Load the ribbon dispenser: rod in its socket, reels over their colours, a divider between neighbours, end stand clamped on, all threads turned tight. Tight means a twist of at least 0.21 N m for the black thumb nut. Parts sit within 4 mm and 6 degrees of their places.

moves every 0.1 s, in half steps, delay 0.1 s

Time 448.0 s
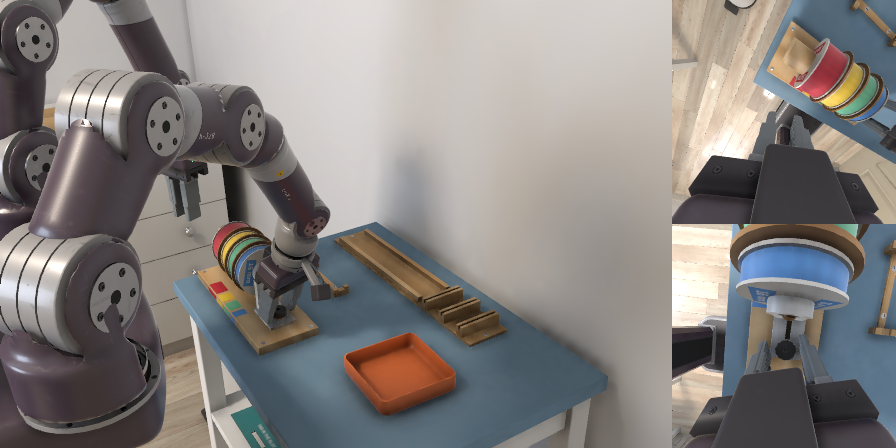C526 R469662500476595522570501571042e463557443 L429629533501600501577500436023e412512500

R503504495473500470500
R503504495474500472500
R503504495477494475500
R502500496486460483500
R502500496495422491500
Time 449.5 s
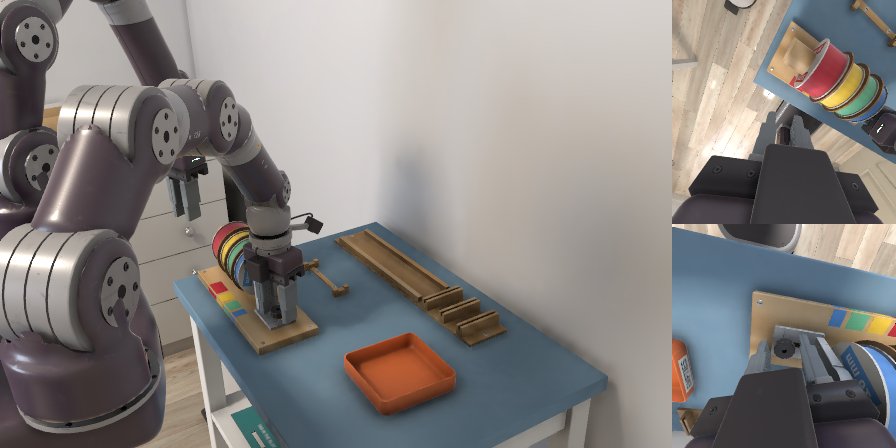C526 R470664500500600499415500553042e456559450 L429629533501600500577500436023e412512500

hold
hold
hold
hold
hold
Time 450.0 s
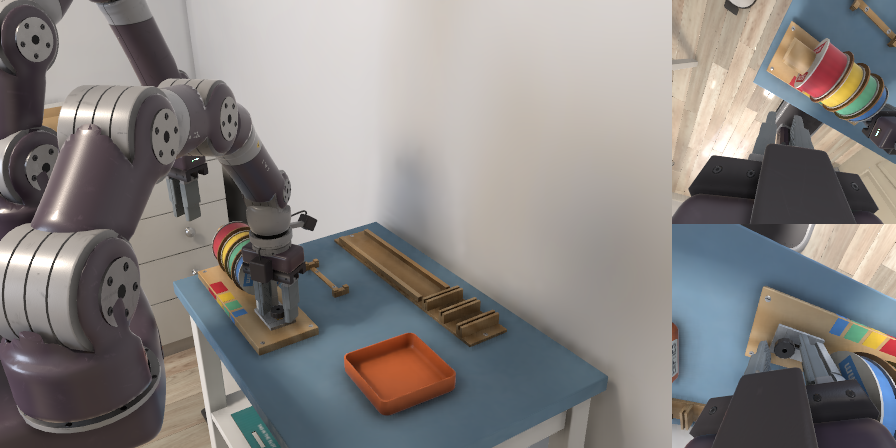C526 R470663500500600499413500550042e456559450 L429629533501600500577500436023e412512500

hold
hold
R499498498500500500494
R499498498502500499480
hold
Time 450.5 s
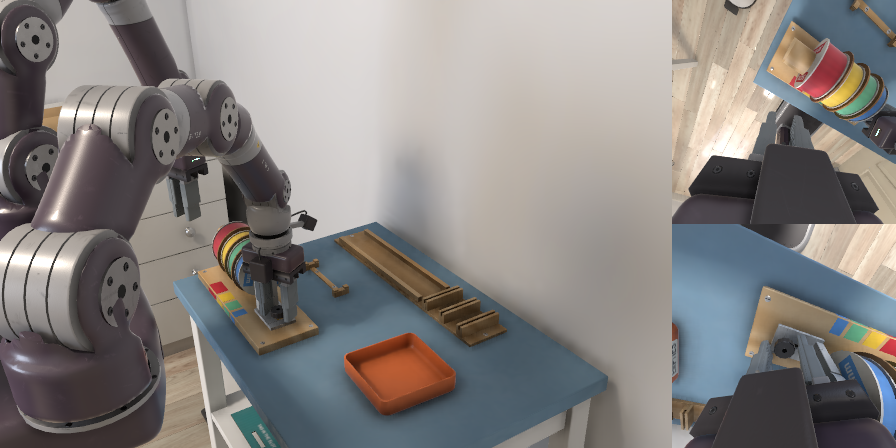C526 R470663500500600499413500550027e456559450 L429629533501600500577500436023e412512500

hold
hold
R500498497500508500500
R500498497500548500500
R500498497500594500500
R499498498500618500500
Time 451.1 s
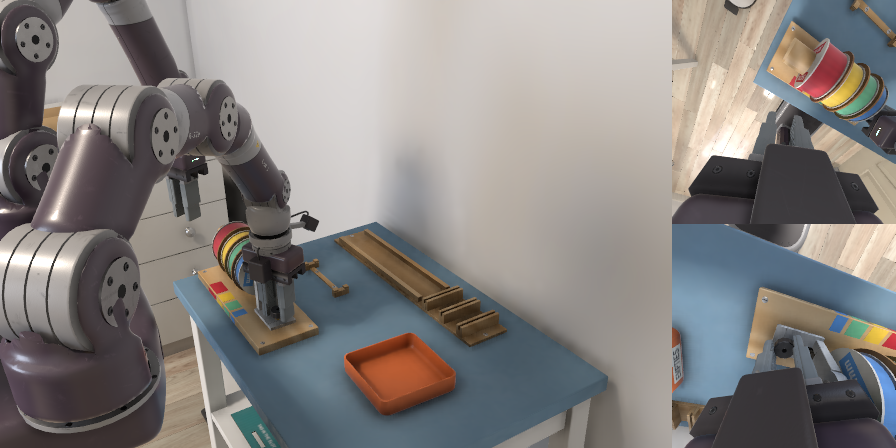C526 R470663500500600500421500561027e456559450 L429629533501600500577500436023e412512500

R499498498501624502500
R499498498501624502500
R499498498501624502500
R499498498500626500500
R499498498500624500500
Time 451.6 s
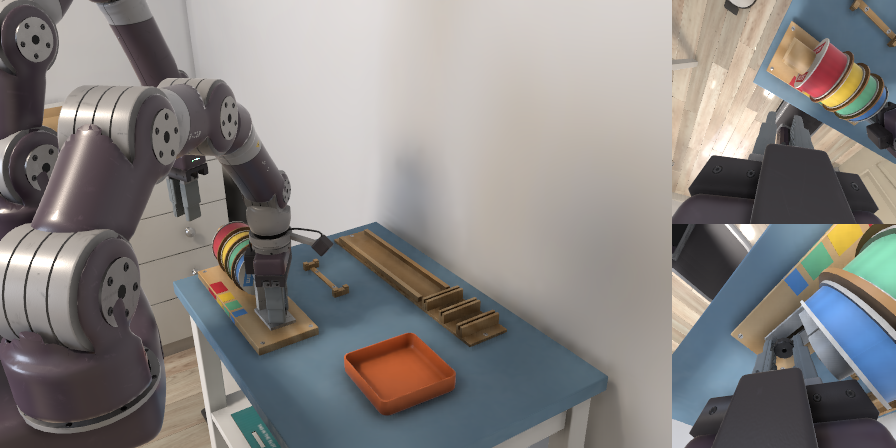C526 R470663500500600500518500598027e456558450 L429629533501600500577500436023e412512500

R499498498501624502500
R499498498501624502500
R499498498500624500500
R499498498500624500500
R499498498501626502500
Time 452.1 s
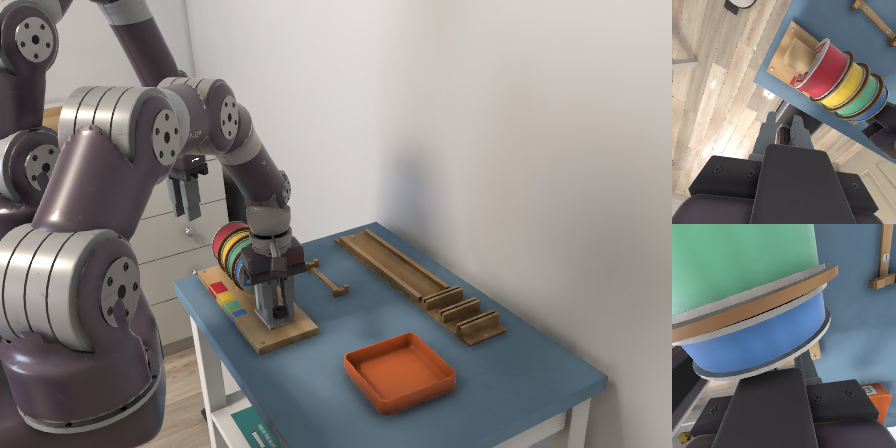C526 R470664500500600499599500517027e456558451 L429629533501600500577500436023e412512500

R500498500503626500500
R500498500502624499500
R500498500501624502500
R500498500501624502500
R502498499502624499500
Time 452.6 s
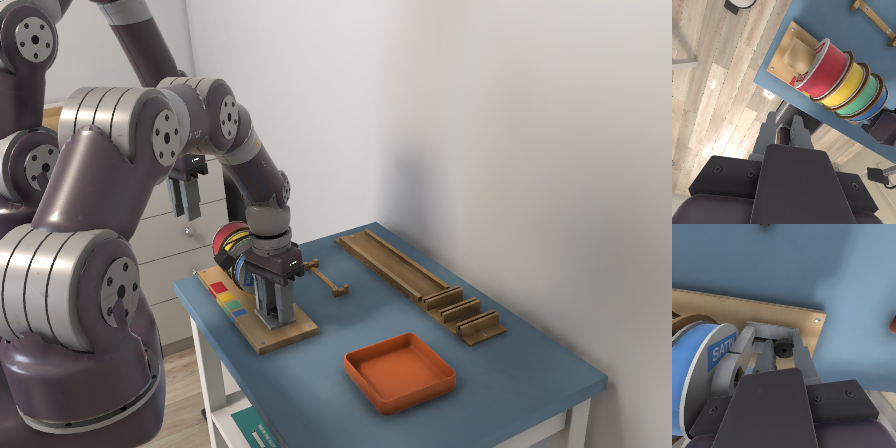C526 R470664500500600499566500425027e457558451 L429629533501600501577500436023e412512500

R502498499502624499500
R502498499503616500500
R500498497503574500500
R500498497500530500500
hold
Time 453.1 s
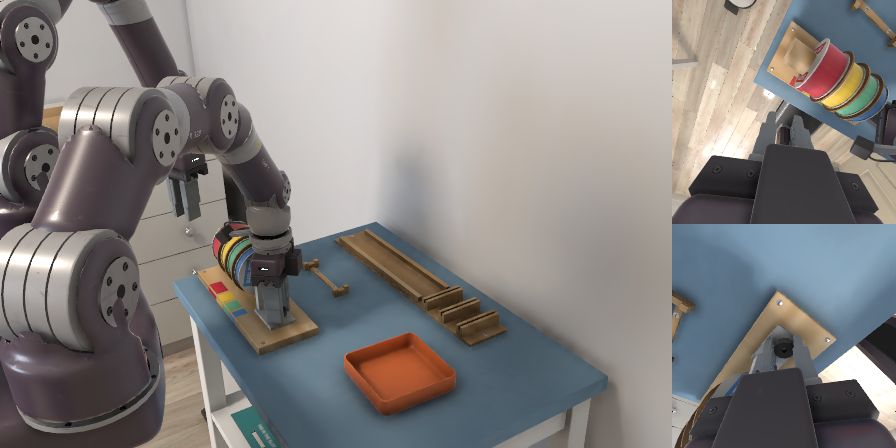C526 R470664500500600500473500404027e457558451 L429629533501600500577500436023e412512500

hold
R500498497500500500510
R500498497502500499509
hold
R499498498
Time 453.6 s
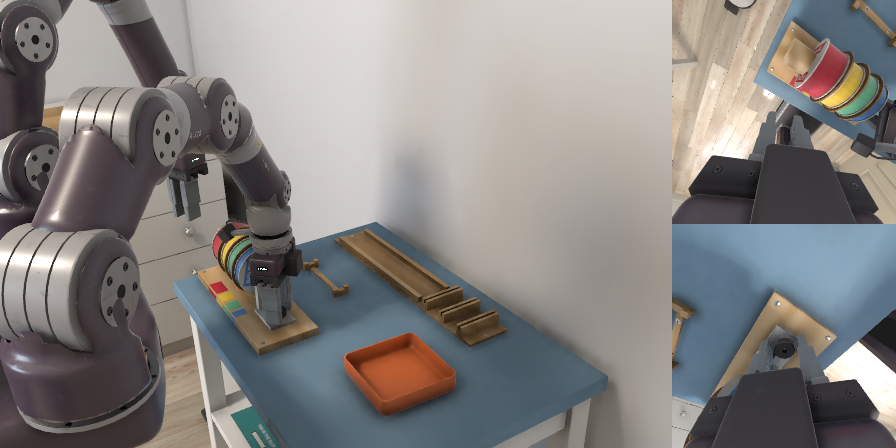C526 R470664500500600500472500404036e457558451 L429629533501600500577500436023e412512500

R499498498500490500500
R499498498500450500500
R499498496500406500500
R499498496500382500500
R499498498499376498500
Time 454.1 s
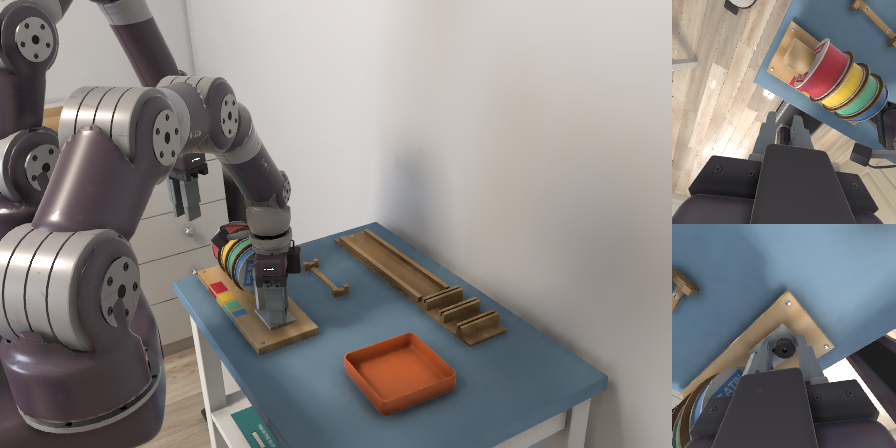C526 R470664500500600500506500400036e457558451 L429629533501600500577500436023e412512500

R499498498499374498500e497508497 Le501498502
R499498498500374500500
R500498497500376500500
R500498497500376500500
R500498497499376498500
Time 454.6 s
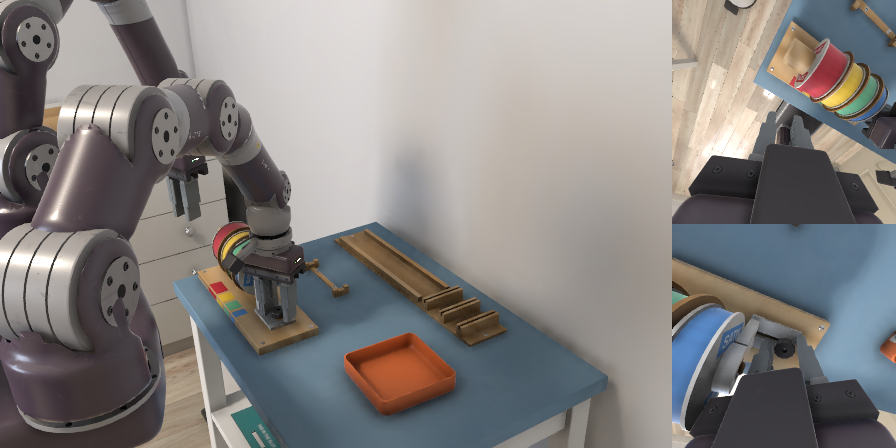C526 R470664500500600500592500462036e456559450 L429629533501600500577500436023e412512500

R499498498499376498500
R499498498500376500500
R499498498500376500500
R500498497502376499500
R499498496502374499500
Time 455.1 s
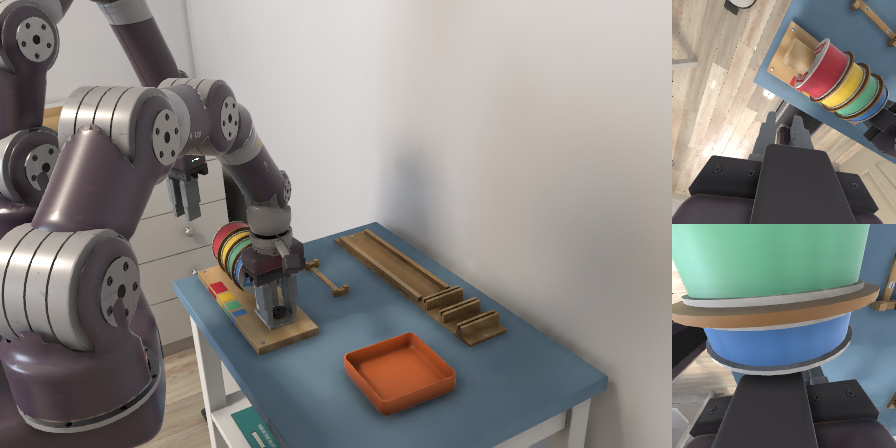C526 R470664500500600499575500566036e457559450 L429629533501600500577500436023e412512500

R499498496500376500500
R499498498500378500500
R500498500500376500500
R499498498502376499500
R500498497502376499500
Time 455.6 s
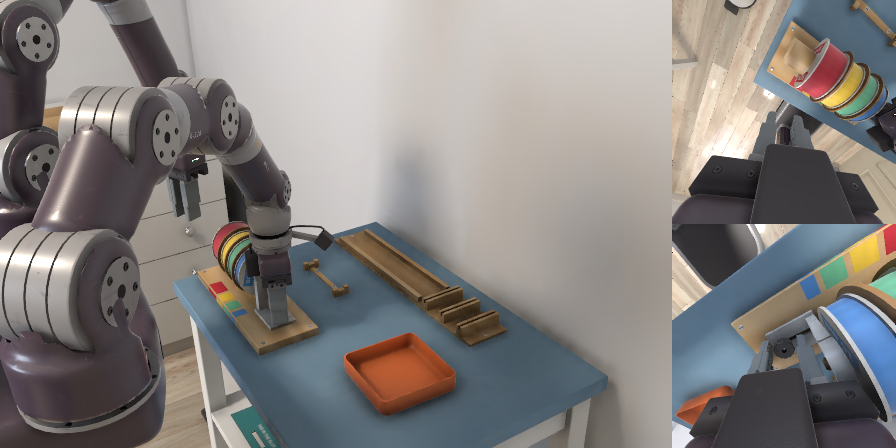C526 R470664500500600500473500596036e457558451 L429629533501600500577500436023e412512500

R500498497500384500500
R499498498500426500500
R499498498500472500487
hold
hold
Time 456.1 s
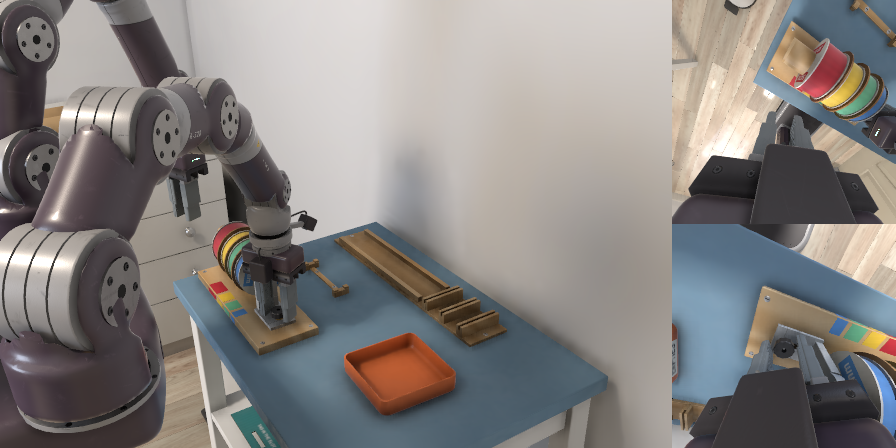C526 R470664500500600499413500550027e457558451 L429629533501600500577500436023e412512500

R499498498502500499500
R499498498502508499495
R499498498500550500500
R500498497500596500500
R499498498500618500500
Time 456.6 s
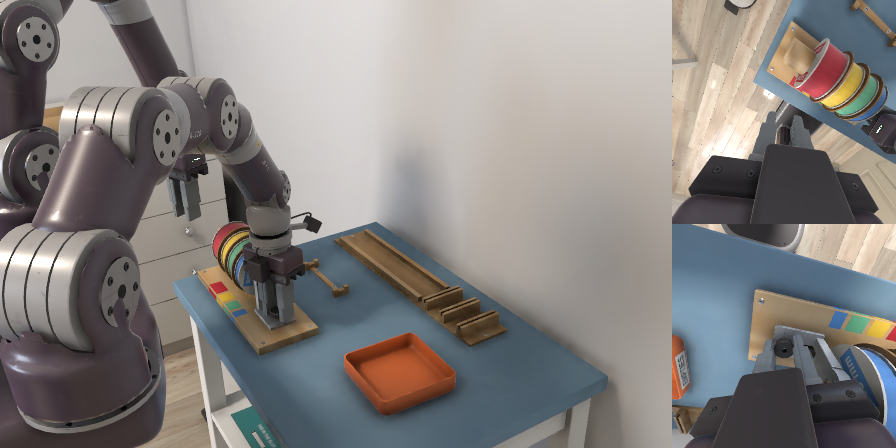C526 R470664500500600500427500568027e456558451 L429629533501600500577500436023e412512500

R499498498500624500500
R499498498501624502500
R499498498501624502500
R499498498500624500500
R499498498500624500500
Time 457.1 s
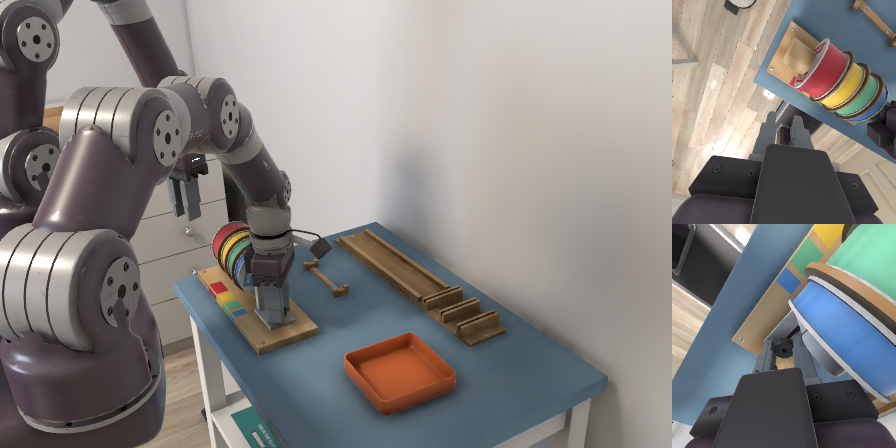C526 R470664500500600500529500596027e457558451 L429629533501600500577500436023e412512500

R499498498500624500500
R499498498501624502500e499506496 Le500500503
R499498498503624500500
R499498498500624500500
R499498498500624500500
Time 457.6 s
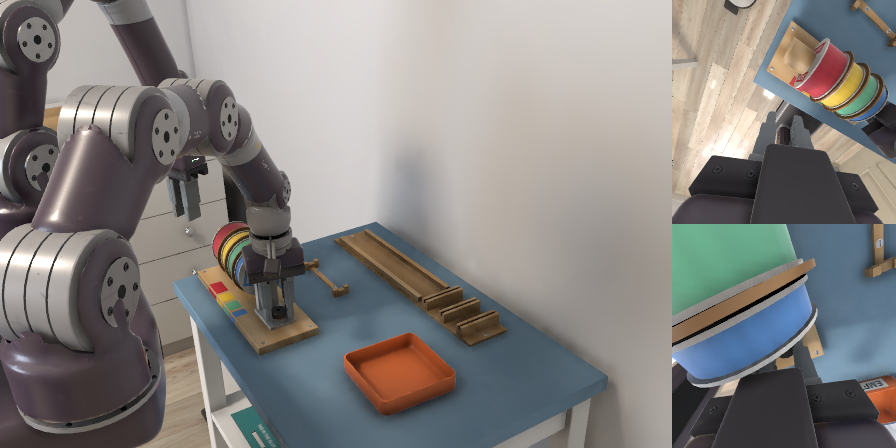C526 R470664500500600500599500516027e456559450 L429629533501600500577500436023e412511500

R499498498500624500500
R499498498503624500500
R499498498503624500500
R499498498501624502500
R499498498501624502500
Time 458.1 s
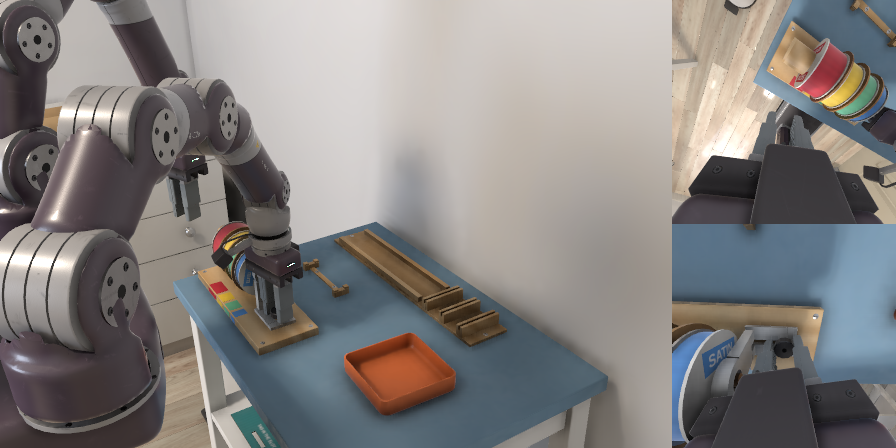C526 R470664500500600500558500418027e456558450 L429629533501600500577500436023e412511500

R499498498501624502500
R500498497501616502500
R500498497500574500500
R500498497502530499500
hold
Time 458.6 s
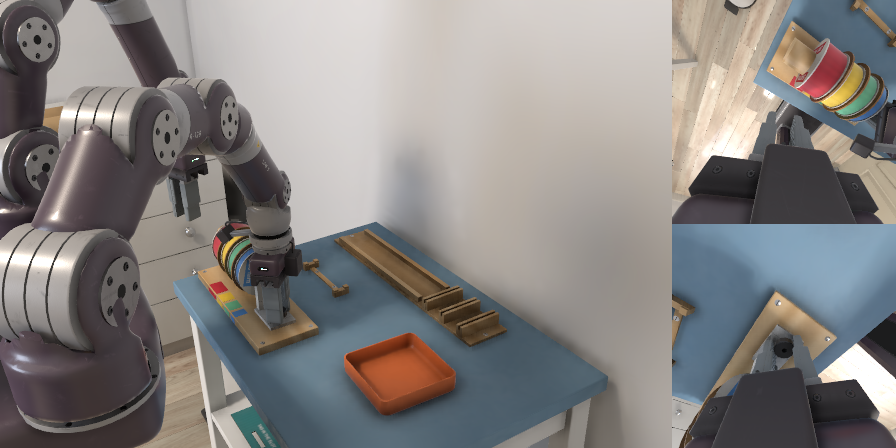C526 R470664500500600499473499404027e457559451 L429629533501600500577500436023e412511500

hold
R500498497500500500510
R500498497500500500509
hold
R499498498
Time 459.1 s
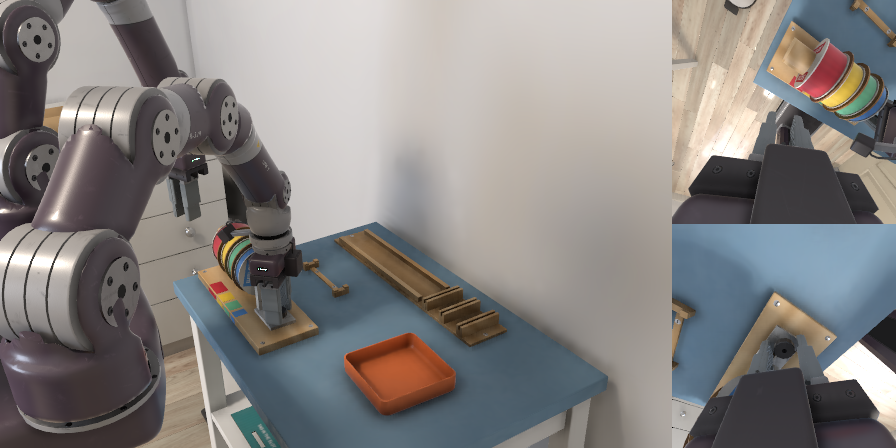C526 R470664500500600500472500404036e457558450 L429629533501600500577500436023e412511500

R499498498500490500500
R499498498500450500500
R499498498500404500500
R497498497500380500500
R499498496500376500500
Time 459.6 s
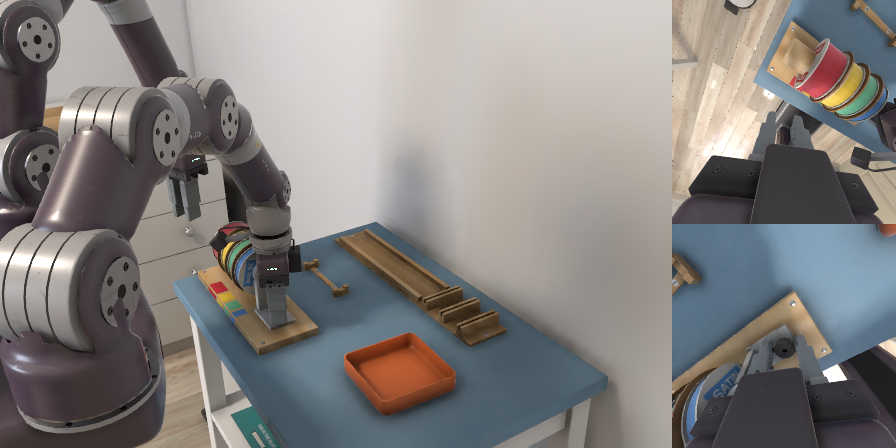C526 R470664500500600500517500401036e456558451 L429629533501600500577500436023e412511500

R500498497500376500500
R500498497500378500500
R499498498500376500500
R499498498502376499500
R499498498502376499500
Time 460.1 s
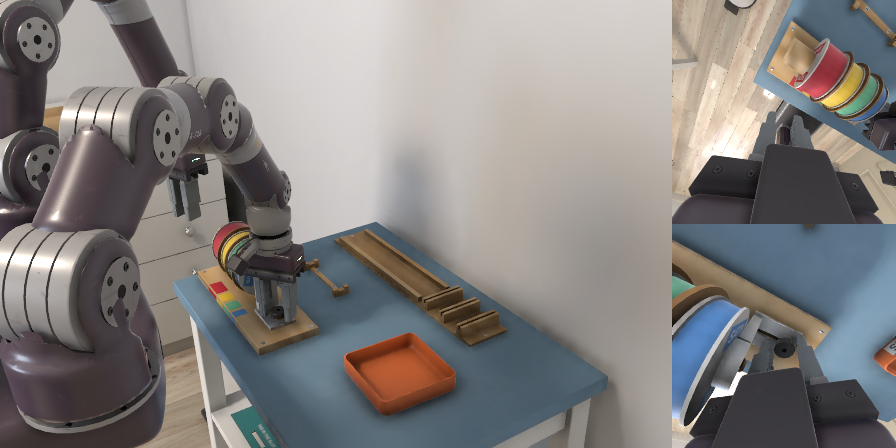C526 R470664500500600500596500472036e457558451 L429629533501600500577500436023e412511500

R500498497499376498500
R500498497499376498500
R499498498500376500500
R499498498500374500500
R500498497500376500500e499506496 Le501498502
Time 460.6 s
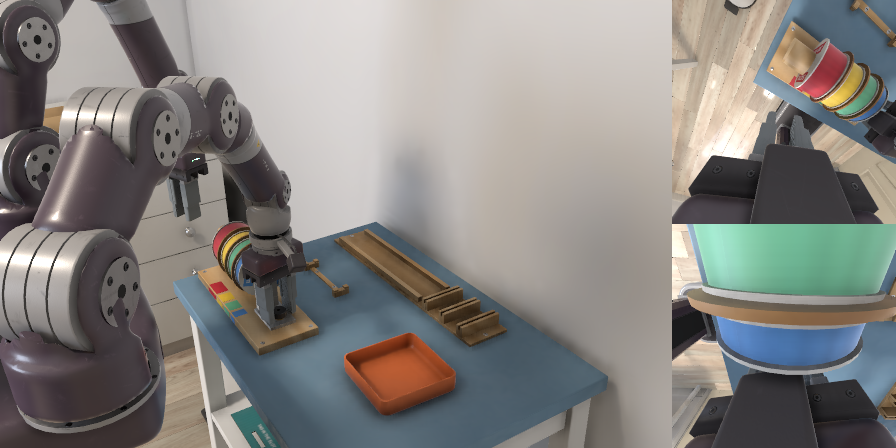C526 R470664500500600500567500574036e457558451 L429629533501600500577500436023e412511500

R500498497502376499500
R500498497502376499500
R497498497500376500500
R499498498500376500500
R499498498502376499500
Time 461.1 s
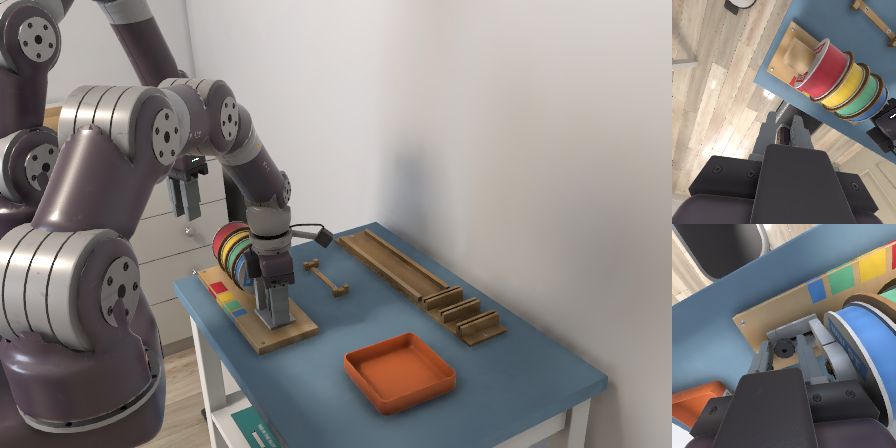C526 R470664500500600500453500588036e457559450 L429629533501600501577500436023e412511501

R500498497502384499500
R500498497500426500500
R500498497500472500487
R499498498
hold
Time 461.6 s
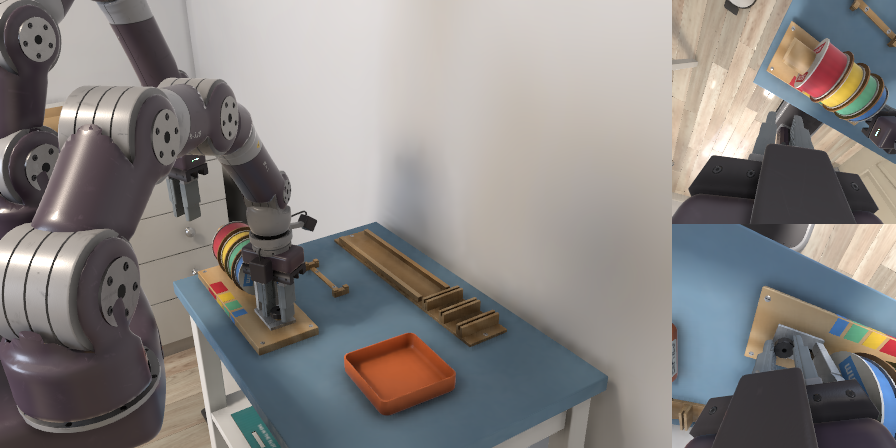C526 R470664500500600500413500550027e457559450 L429629533501600500577500436023e412511501

R499498498500500500500
R499498498500508500500
R499498498500550500500
R499498498500596500500
R499498498500618500500
R499498498500622500500
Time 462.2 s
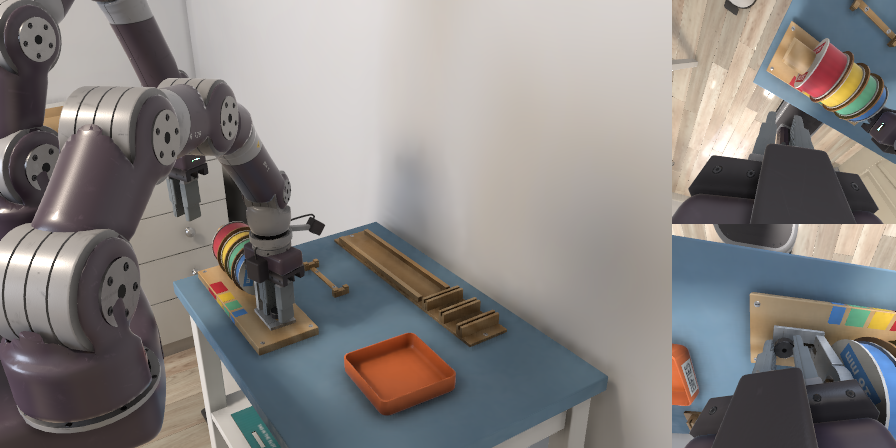C526 R470664500500600500435500576027e456559450 L429629533501600501577500436023e412511501

R499498498500624500500
R499498498500624500500
R499498498500624500500
R499498498501624502500
R499498498503624500500
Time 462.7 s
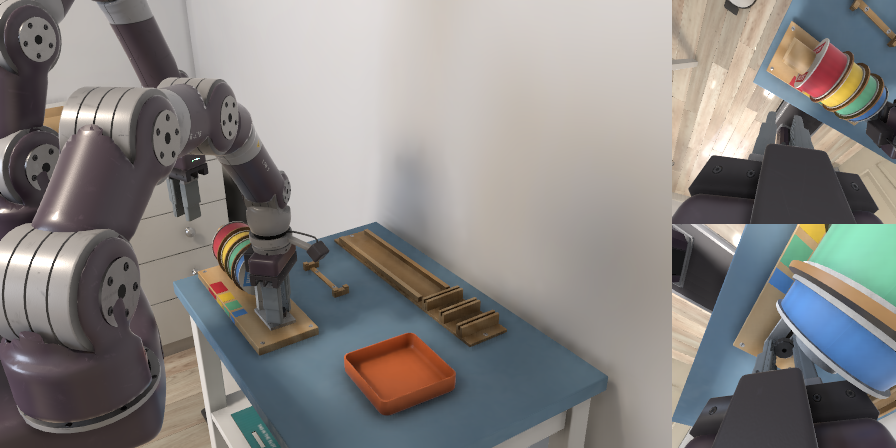C526 R470664500500600499539501592027e456558451 L429629533501600500577500436023e412511501

R499498498500626500500
R499498498500624500500
R499498498500624500500
R499498498501624502500
R499498498503624500500
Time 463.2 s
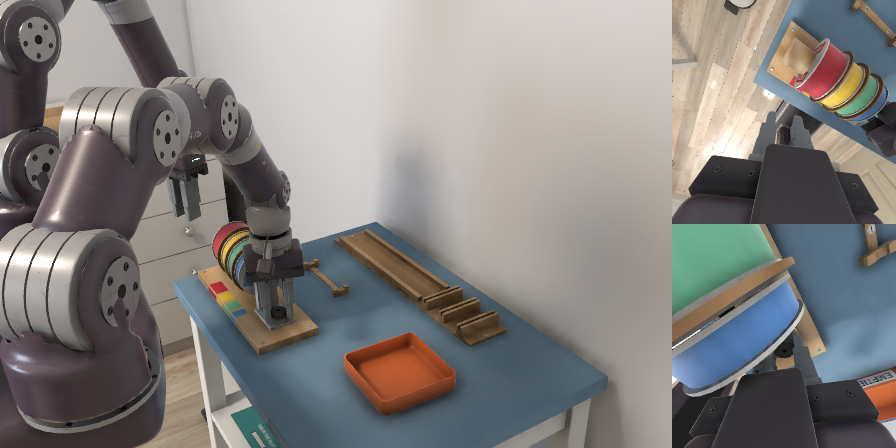C526 R470664500500600499600500494027e457558451 L429629533501600500577500436023e412511501

R499498498503624500500
R499498498501624502500e499506496 Le500500503
R499498498501624502500
R499498498501624502500
R499498498501624502500
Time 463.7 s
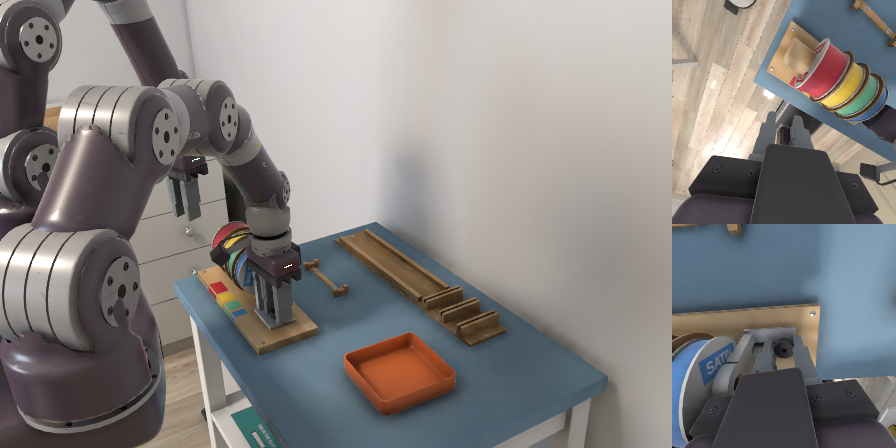C526 R470664500500600500548499412027e456559450 L429629533501600500577500436023e412511501

R499498498501616502500
R499498498501574502500
R499498498502530499500
hold
hold
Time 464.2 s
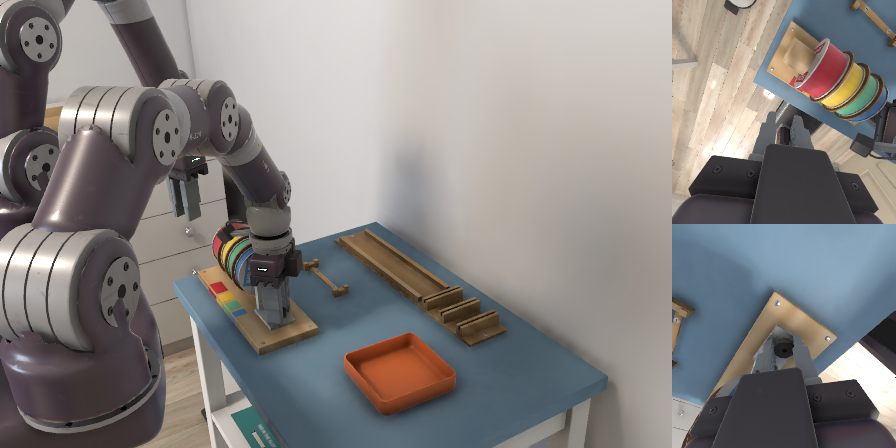C526 R470664500500600499473500404027e456559450 L429629533501600500577500436023e412511501

R499498498500498500510
R499498498500498500509
hold
hold
R500498497501492502500
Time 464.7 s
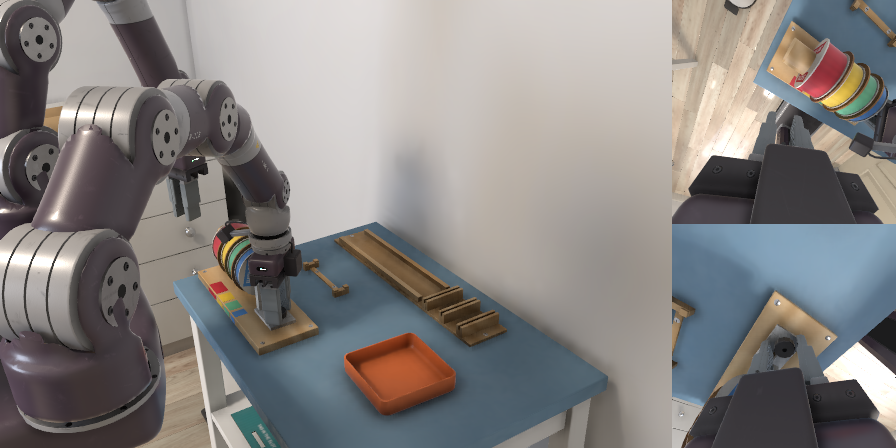C526 R470664500500600499473499404036e456559450 L429629533501600500577500436023e412511501

R500498497500452500500
R500498497500406500500
R497498497500380500500
R499498496500376500500
R500498497502376499500
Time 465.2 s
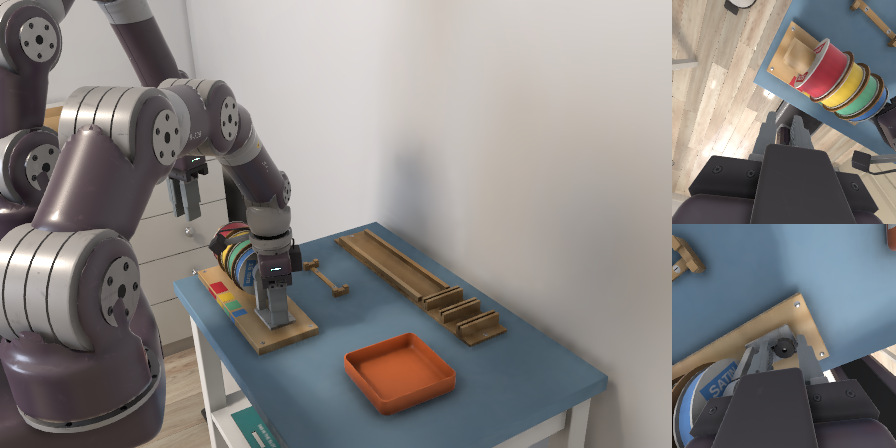C526 R470664500500600500528500404036e456559450 L429629533501600500577500436023e412511501

R500498497500376500500
R499498498500376500500
R499498498500376500500
R499498498500376500500
R500498497500376497500
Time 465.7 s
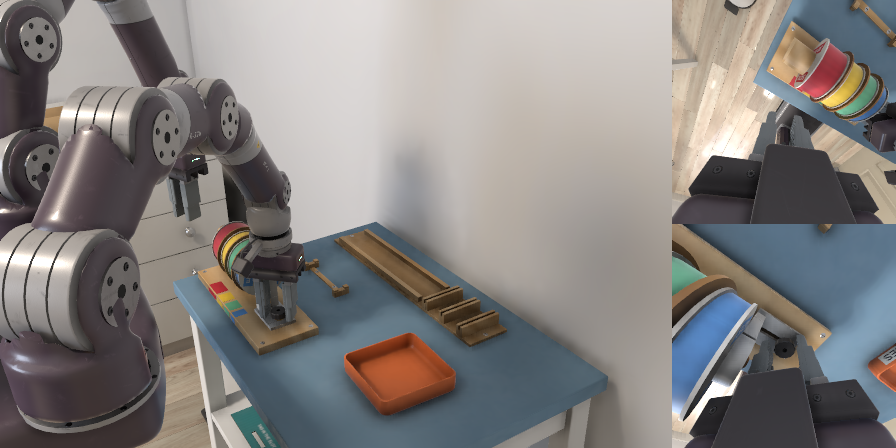C526 R470664500500600500599500483036e457558450 L429629533501600500577500436023e412511501

R500498497500376497500
R499498498500376500500
R499498498500376500500
R500500497500376500500
R500498497500376500500
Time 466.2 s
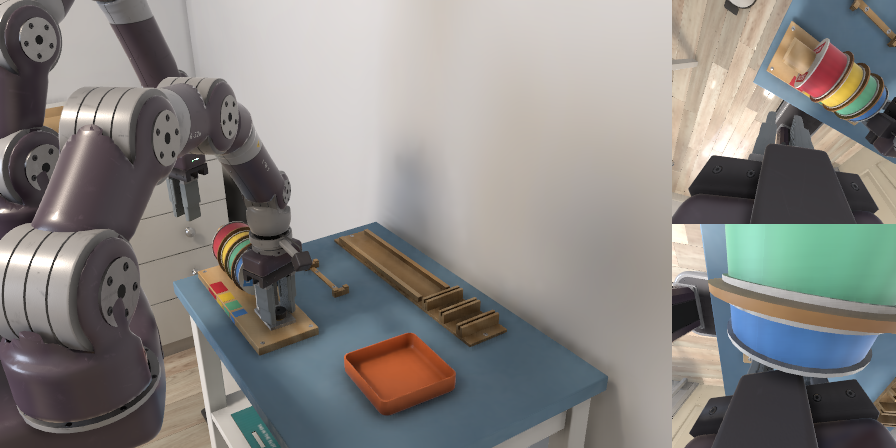C526 R470664500500600500559500581036e457558451 L429629533501600500577500436023e412511501

R499498498500376500500
R499498498502376499500
R499498498502376499500
R500498497502378499500
R500498497500384500500
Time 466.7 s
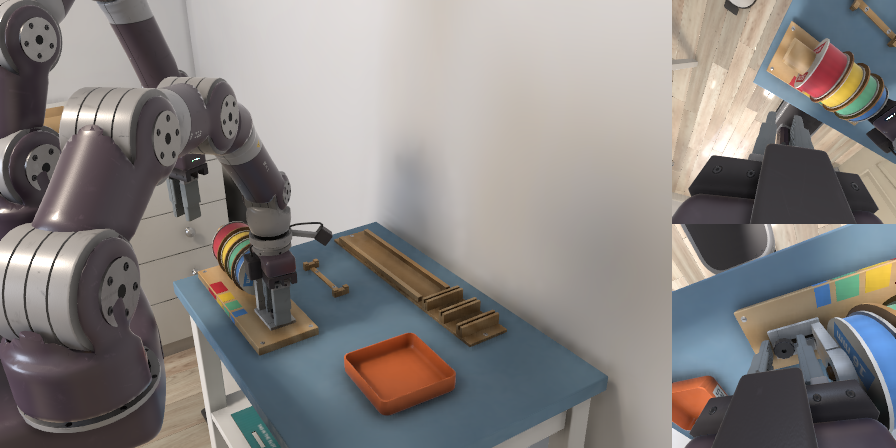C526 R470664500500600500452500588036e457558451 L429629533501600500577500436023e412511501

R500498497500424500500e499506496 Le500500503
R499498498500472500487
hold
hold
hold
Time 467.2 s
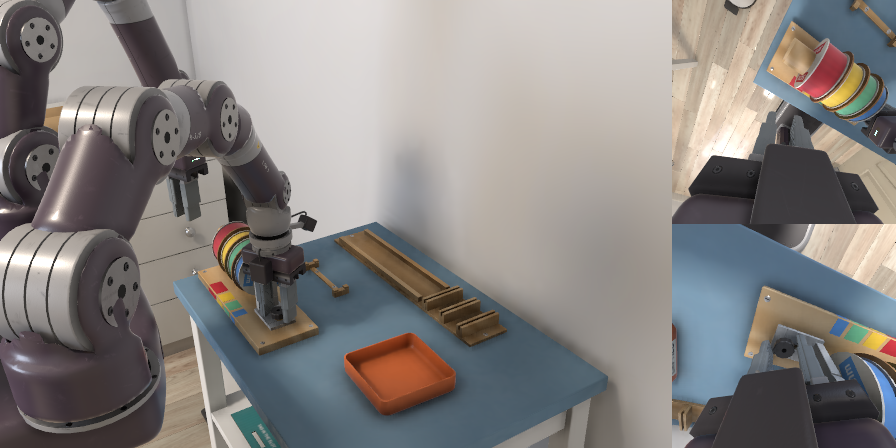C526 R470664500500600500413500550036e456559450 L429629533501600500577500436023e412511501

hold
hold
R497498497500508500500
R497498497500548500495
R497498497500594500500
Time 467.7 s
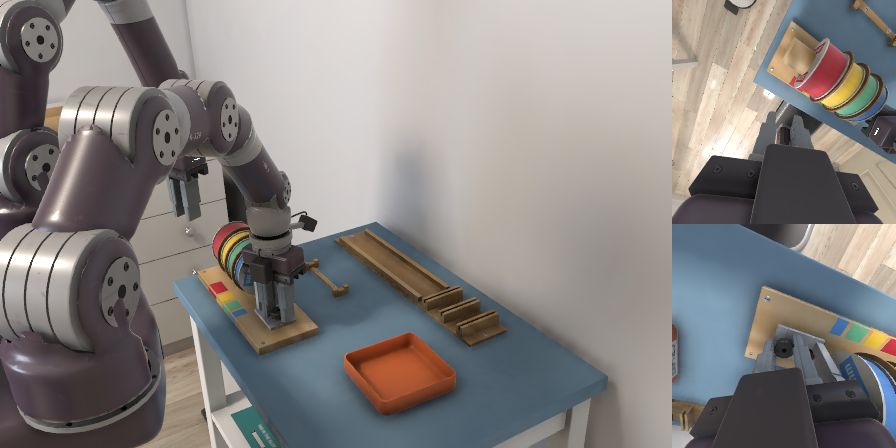C526 R470664500500600499416500554027e456559450 L429629533501600500577500436023e412511501

R497498497500620500500
R497498497500624500500
R497498497500626500500
R497498497500626500500
R499498498500626500500
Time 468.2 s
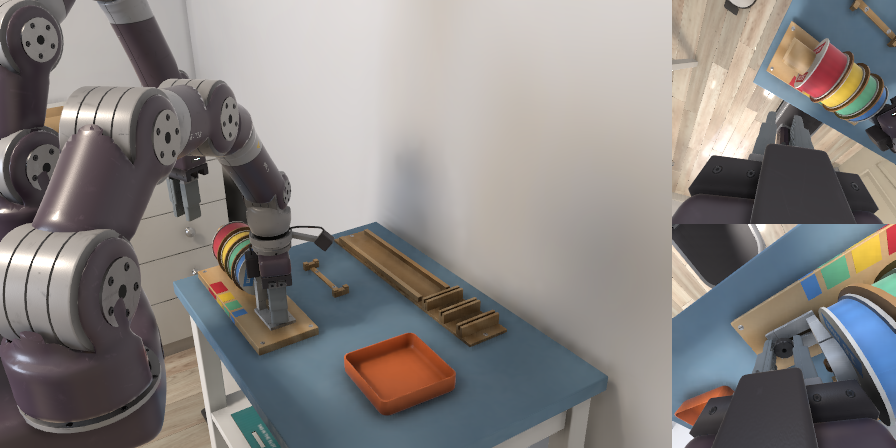C526 R470664500500600499495501600027e456559450 L429629533501600500577500436023e412511501

R499498498500626500500
R499498498503626500500
R499498498503624500500
R499498498500624500500
R499498498500624500500
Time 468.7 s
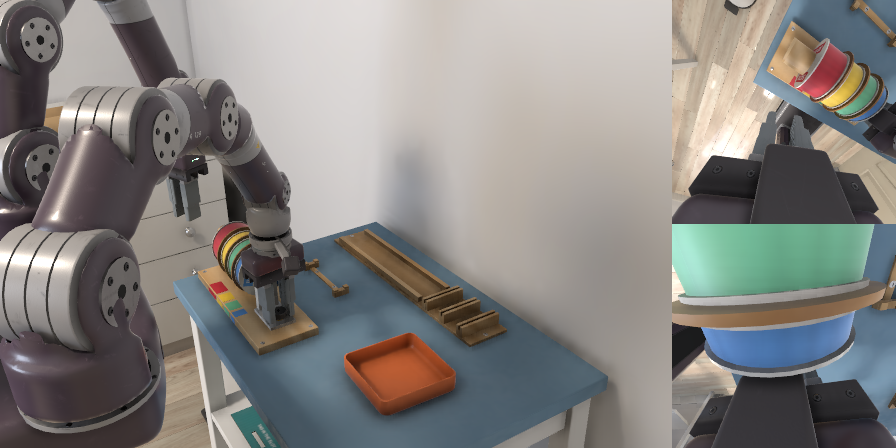C526 R470664500500600500593500537027e456559451 L429629533501600500577500436023e412511501

R499498498501624502500
R499498498501624502500
R499498498501624502500
R499498498501624502500
R499498498503626500500
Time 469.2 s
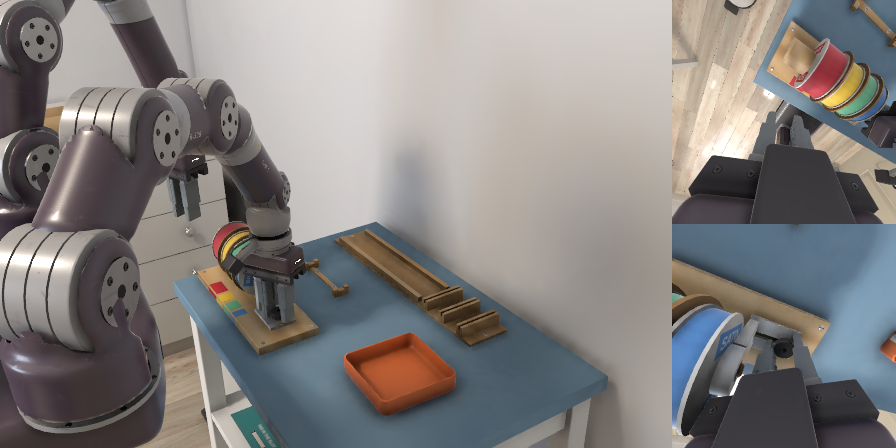C526 R470664500500600499582499442027e456559451 L429629533501600500577500436023e412511501

R499498498503624500500
R499498498501624502500
R499498498501616502500
R499498498501576502500
hold
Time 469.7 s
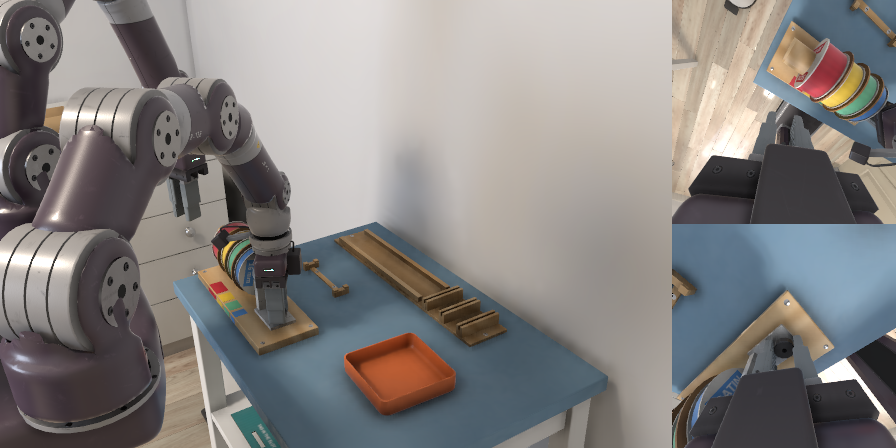C526 R470664500500600499485499401027e457558451 L429629533501600500577500436023e412511501

hold
R500498497502500499500
hold
hold
hold
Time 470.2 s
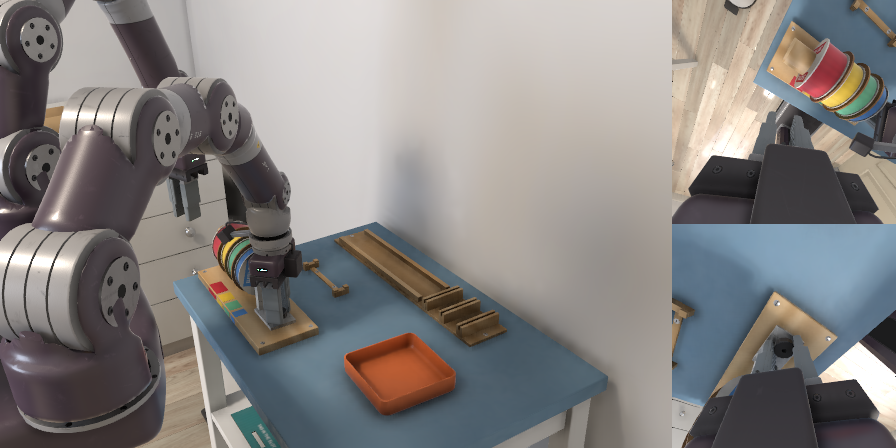C526 R470664500500600500473500404027e457558451 L429629533501600500577500436023e412511501

hold
R499498498500500500510
R499498498500500500509
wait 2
R500498497502472499500
R500498497502426499500e499506496 Le501498502
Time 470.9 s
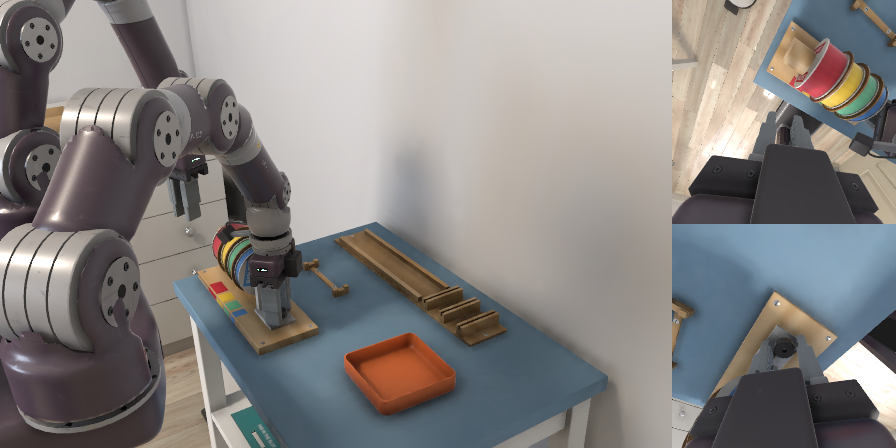C526 R470664500500600499473499404036e457559451 L429629533501600500577500436023e412511501

R499498498500390500500
R497498497500378500500
R500498497500376500500
R500498497499374498500
R499498498499374498500
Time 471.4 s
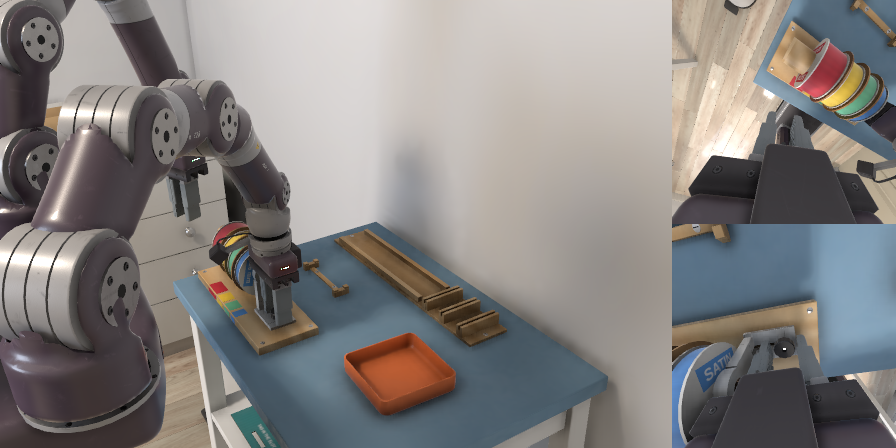C526 R470664500500600500558500418036e456559450 L429629533501600500577500436023e412511501

R497498497500376500500
R499498496500376500500
R500498497500376500500
R499498498499376498500
R499498498499376498500
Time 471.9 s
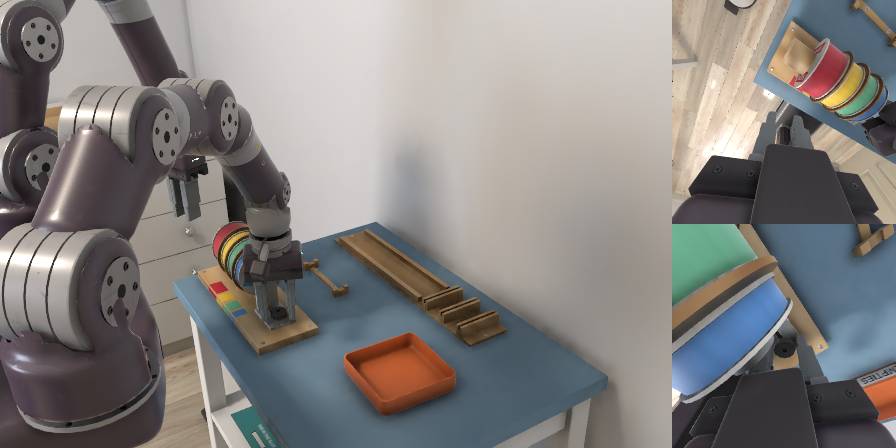C526 R470664500500600500599500517036e457559450 L429629533501600500577500436023e412511501

R500498497500376500500
R500498497500378500500
R500498497502376499500
R499498498502376499500
R499498498500376500500
